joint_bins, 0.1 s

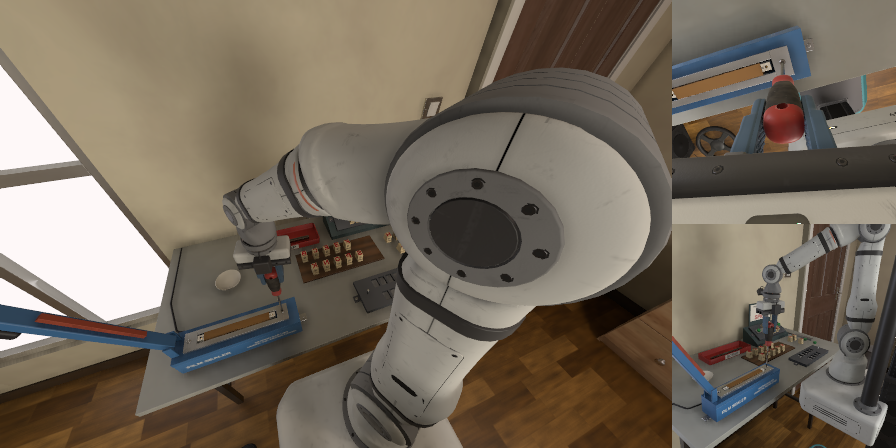R joints -29 -4 128 0 55 40, 355 166 255, 0 0 -100, -18 -98 0, 31. Torso joints 486. Base. Camera 2 123 724, 70 -24 -67, -33 -94 0

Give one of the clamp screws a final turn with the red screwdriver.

127 129 127 127 130 138 0 128 128 128 128
